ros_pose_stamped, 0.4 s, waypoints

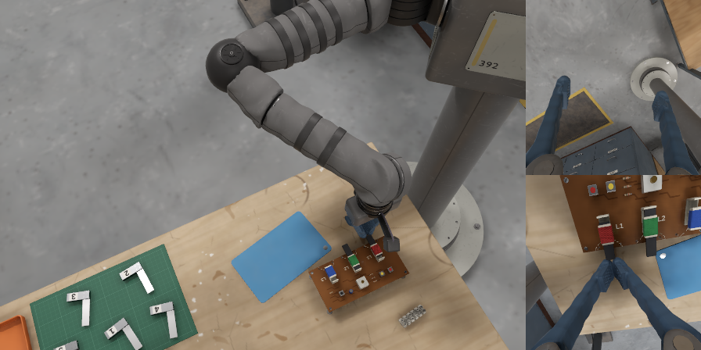R 415 -204 899, 0 0 -100, 66 -75 0, 0. L 351 531 1147, 0 0 -100, 0 -100 0, 124. Camera 816 -235 1925, -41 -19 -89, -30 95 -7
right_pose: {position: {x: 0.4153, y: -0.2037, z: 0.8987}, orientation: {x: 0.935, y: 0.354, z: 0.000, w: 0.002}}
right_gripper: {position: 0.0000}
left_pose: {position: {x: 0.3513, y: 0.5312, z: 1.1473}, orientation: {x: -1.000, y: 0.000, z: 0.000, w: 0.000}}
left_gripper: {position: 0.1240}

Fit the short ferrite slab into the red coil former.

right_pose: {position: {x: 0.4219, y: -0.1980, z: 0.8991}, orientation: {x: 0.935, y: 0.354, z: 0.000, w: 0.002}}
right_gripper: {position: 0.0001}
left_pose: {position: {x: 0.3513, y: 0.5311, z: 1.1472}, orientation: {x: -1.000, y: 0.000, z: 0.000, w: 0.000}}
